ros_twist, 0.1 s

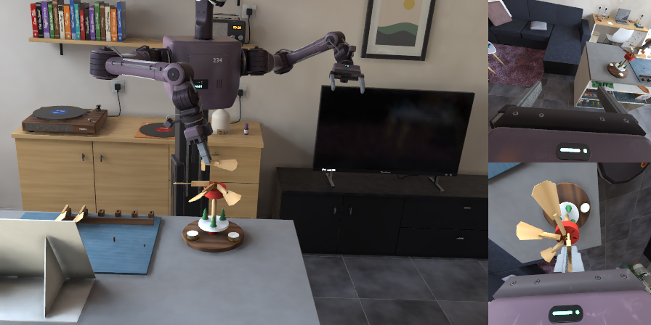R 572 -125 275, 18 31 -93, -86 52 1, 7. L 274 552 420, 79 -30 -53, -32 -95 5, 110. Base. Camera 2029 -567 855, -87 34 -36, 34 94 5

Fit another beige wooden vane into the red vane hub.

right_twist: {linear: {x: 0.088, y: 0.159, z: -0.095}, angular: {x: -0.02, y: -0.03, z: 0.66}}
right_gripper: {position: 0.000}
left_twist: {linear: {x: 0.000, y: 0.000, z: 0.000}, angular: {x: 0.00, y: 0.00, z: 0.00}}
left_gripper: {position: 0.110}
cmd_vel: {linear: {x: 0.000, y: 0.000}, angular: {z: 0.00}}
